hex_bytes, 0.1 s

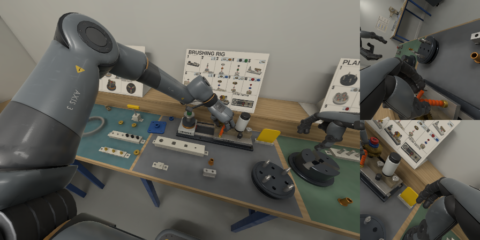R 444 316 261, 1 100 -1, 9 0 100, 54, tips 17 11 124, 27 81 125, 6 82 125, -13 40 67. L 198 400 403, 30 92 25, -71 4 70, 28, tips 17 -24 124, 25 -68 125, 6 -68 124, -13 -41 63. Base. Head 15 42. Camera 1400, 0 67 74, 100 0 0

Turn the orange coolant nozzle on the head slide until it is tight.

80080080080080080071180080080080080080080080080080080080084582C78178C7FC6CF9677FF80F8028007F0800800800800800800800800800800800800
